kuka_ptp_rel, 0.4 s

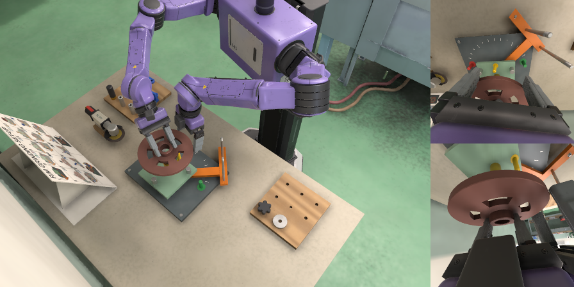R joints 101 6 79 66 111 61 -57, 560 159 1033, 2 64 -77, -100 0 -3, 48. L joints 135 41 51 115 -45 -80 83, 470 155 1015, 13 -1 -99, 1 100 0, 94. Torso joints 741. Base. Camera 748 791 1965, -29 -49 -82, -83 56 -4

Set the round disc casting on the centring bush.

R: PTP_REL {A1 0.06, A2 0.00, A3 0.11, A4 0.16, A5 0.02, A6 0.07, A7 -0.10}
R: GRIP(38.0)
L: PTP_REL {A1 0.32, A2 0.19, A3 -0.07, A4 0.35, A5 0.04, A6 -0.11, A7 0.15}
SET_base({forward -4.4, left 0.0, turn_left -1.22})
